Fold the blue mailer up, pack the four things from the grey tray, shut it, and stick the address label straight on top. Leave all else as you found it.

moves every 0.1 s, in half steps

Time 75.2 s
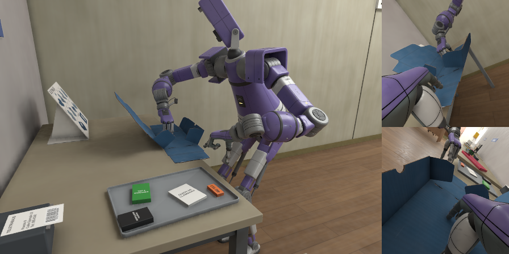C517 R469607561500600499531499405057t515496624i514595626m506543574r490540565e461544655 L524604490471593522572537441072t515512623i515395624m506456575r490459566e619572494

L544524472517478523500
L541528474517478523500
L534542479517482523500
L524556486517488521500
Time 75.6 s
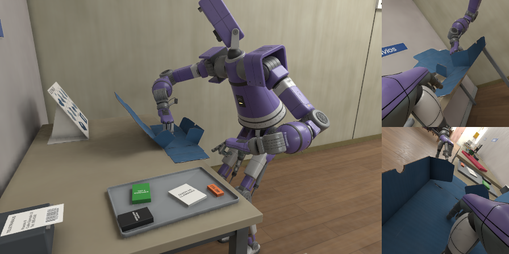C517 R469607561500600499530499405057t515496624i514595626m506543574r490540565e461544655 L532609485452583528571556457072t515512623i515395624m506456575r490459566e625578506

L512580497513494518500
L496590506510498517500
L479564521505500511500e464538526
L465522530502500504500
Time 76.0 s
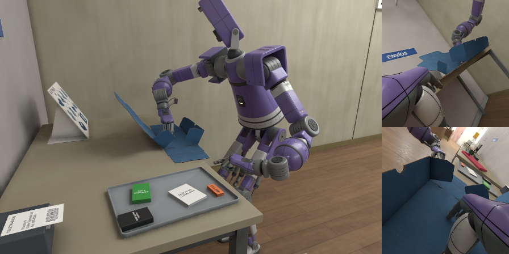C517 R469607561500600499531499405057t515496624i514594626m506543574r490540565e461544655 L532624487441574533565567464072t515512623i515395624m506456575r490459566e619586512

L458498533
L459488530
L467462520499506498500
L477432508498514496500
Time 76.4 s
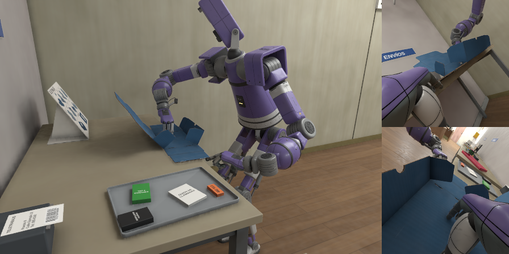C517 R469607561500600499530499405057t515496624i514595626m506543574r490540565e461544655 L524621493442574533565567463071t515512623i515395624m506456575r490459566e617588513

L477416498495524494500
L470418497494530492500e467472431
L461422497494534492500i500498499e446474428
L454428502494536492500e432476431
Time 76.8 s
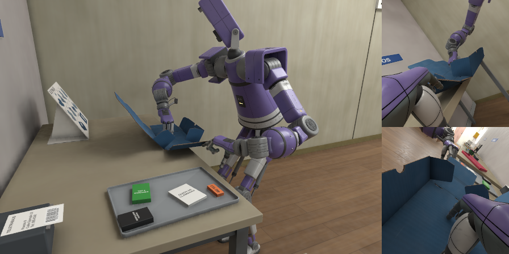C517 R469607561500600499531499405057t515496624i514595626m506543574r490540565e461544655 L518605493453579540559562448071t515512623i515396624m506456575r490459566e612582500

L443432507494536492500
L437438512492534493500i500495498
L432442521493534494500i500494498
L430446529494534496500i500493497
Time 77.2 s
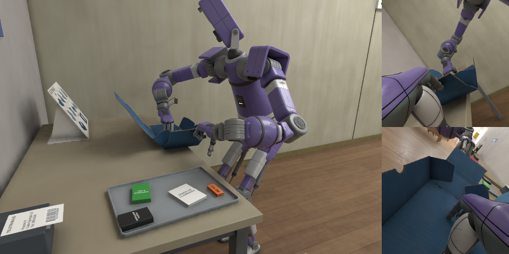C517 R469607561500600499530499405057t515496624i514595626m506543574r490540565e461544655 L509593495467583545549556433070t515512623i515399625m506456575r490459566e594577488

L433454541494530496500i500493497
L441460552495526498500i500494497
L446464563495524498500
L453468564495520498500i500493497e429496509
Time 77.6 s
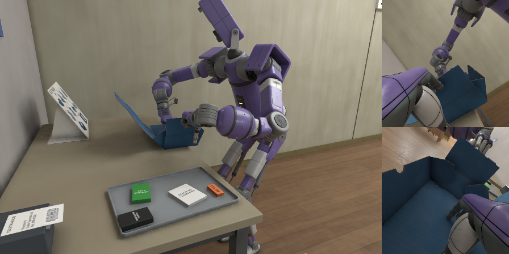C517 R469607561500600499531499405057t515496624i514595626m506543574r490540565e461544655 L496584504479585548534552422071t515512623i515396624m506456575r490459566e575574486

L470480543497512499500
hold
hold
L500502500
